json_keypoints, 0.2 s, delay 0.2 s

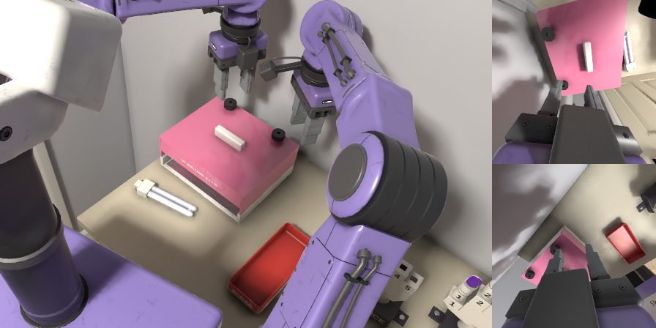R 549 -114 170, 0 -1 -100, -73 -68 0, 44. L 562 44 185, 0 0 -100, -83 56 0, 44. Base. Camera -64 -229 749, 62 22 -75, 45 -89 11
{"right": {"points": [549.5, -113.7, 290.5, 572.8, -92.6, 170.3, 526.0, -136.1, 170.6]}, "left": {"points": [561.7, 43.7, 304.5, 535.0, 61.7, 184.5, 588.2, 25.4, 184.5]}, "base": [0.0, 0.0, 0.000]}

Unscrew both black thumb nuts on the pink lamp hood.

{"right": {"points": [574.9, -63.8, 280.5, 601.3, -45.6, 160.6, 548.7, -81.9, 160.5]}, "left": {"points": [602.7, 64.0, 247.3, 582.0, 88.6, 127.2, 622.8, 38.7, 127.3]}, "base": [-0.1, 0.0, 0.000]}
